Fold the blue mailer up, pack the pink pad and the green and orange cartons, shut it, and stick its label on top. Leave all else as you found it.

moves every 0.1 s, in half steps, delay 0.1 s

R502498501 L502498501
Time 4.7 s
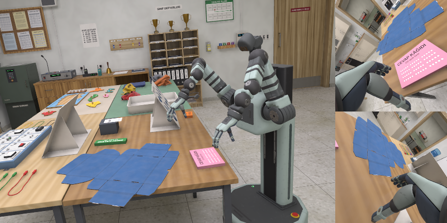C516 R507611613500600500408500460081t513490603i518589604m503590605r489590602e549548685 L554616526500600500591500541081t513510603i518411604m503411605r489410602e612535583

R502496501 L502496501
R502490501e498490499 L502490501e496490498
R503480499e499480497 L503480499e497480496
R503468499e497470496 L503470499e497470496
R503460499e498464499 L503460499e498462499
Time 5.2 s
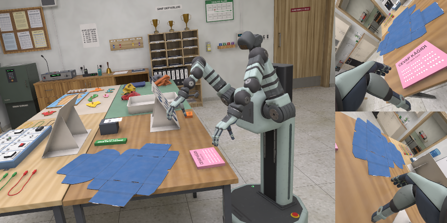C516 R507608613500600500408500460081t513490603i518589604m503590605r489590602e549545685 L555614526500600500591500541081t513510603i518411604m503411605r489410602e612533583

R502452501e500456500 L502450501e500458500
R502444501e503454499 L502444501e504456502
R502448501e501456498 L502450501e502458501
R503456499e499458497 L502456501e498458499
R503458499e498458499 L502458501e496458498
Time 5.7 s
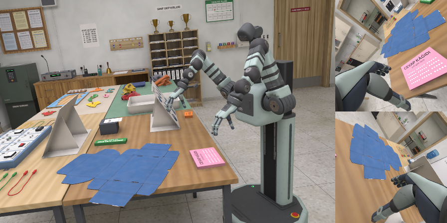C516 R507596613500600500409500460081t513490603i518589604m503590605r489590602e550534685 L555601526500600500591500541081t513510603i518411604m503411605r489410602e613522584

R502456501e498458499 L503458499e497458496
R502454501e498458499 L503456499e499458497
R502458501e498458499 L502458501e497458496
R503456499e499458497 L502456501e496458498
R503458499e499458497 L502458501e496458498
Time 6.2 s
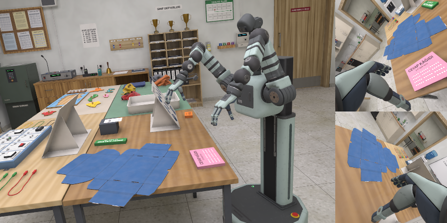C516 R507584613500600500408500460081t513490603i518589604m503590605r489590602e550523685 L554590526500600500591500541081t513510603i518411604m503411605r489410602e613511584

R502456501e498458499 L503456499e498458499
R502458501e498458499 L503458499e496458498
R502456501e498458499 L502456501e496458498
R503456499e499458497 L502456501e498458499
R503454499e498458499 L502454501e499458497
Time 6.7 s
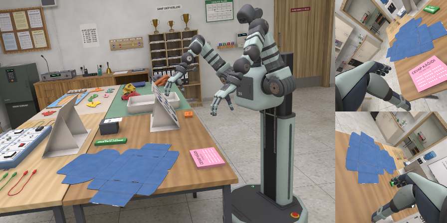C516 R507573613500600500408500460081t513490603i518589604m503590605r489590602e550512685 L554578526500600500591500541081t513510603i518411604m503411605r489410602e613500584

R503456499e498458499 L503458499e497458496
R502458501e498458499 L503458499e496458498
R502460501e498460499 L503458499e496458498
R502458501e498460499 L502458501e496458498
R502456501e498458499 L502456501e498458499
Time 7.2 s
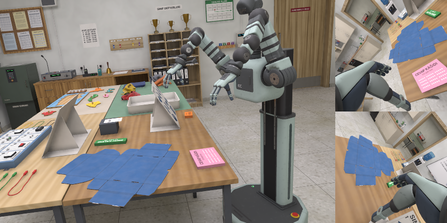C516 R507562613500600500408500460081t513490603i518589604m503590605r489590602e550501685 L554567526500600500591500541081t513510603i518411604m503411605r489410602e613489584

R503456499e498458499 L502458501e496458498
R504460500e496460498 L502460501e495458497
R504468500e495462497 L503468499e491460495
R502478501e495472497 L503478499e494470494
R502488501e496486498 L502488501e496484495
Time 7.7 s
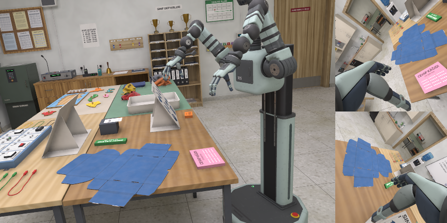C516 R507552613500600499408499460081t513490603i518589604m503590605r489590602e549490685 L554557526500600500591500541081t513510603i518411604m503411605r489410602e612478583

hold
hold
L503504499
L496538491500504500500t500497501i500503501m500504500r500504500
L488576480500508500500t500493501i500507501m500507500r500507500
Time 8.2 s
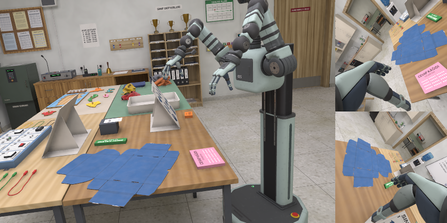C516 R507552613500600500408500460081t513490603i518589604m503590605r489590602e549488685 L554558526500600500592500540081t513510603i518411604m503411605r489410602e612476583

L482596474499508502500t500490501i500510501m500510500r500510500
L481598472499508502500t500494500i500505500m500505500r500505500
L484596475499508502500t500496500i500504500m500505500r500505500
L485596478499510502500t500496500m500502500r500503500
L485596478499510502500t500486501i500508501m500505500
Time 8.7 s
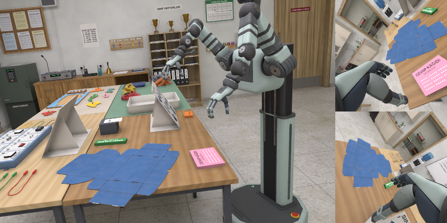C516 R507552612500600500408500460081t513490603i518589604m503590605r489590602e549488685 L549583519500600500594500533068t513501604i518421605m503420605r490420602e597482565

L484596475499508502500t500499500i500499500m500501500e441568432
L483596477499508502500i500500499m500501500
L483596477500508500500i500498499
L483596477500510500500
L484596475499510502500
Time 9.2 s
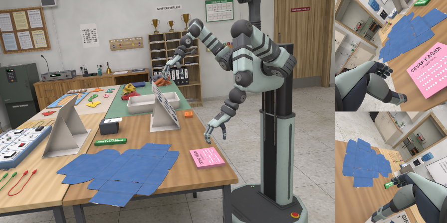C516 R507552613500600500408500460081t513490603i518589604m503590605r489590602e549488685 L543609513499600500597501525063t513498605i518423605m503423605r490422602e583500547

L483596477499508502500
L484590480499508502500
L490556488
L497518496
hold
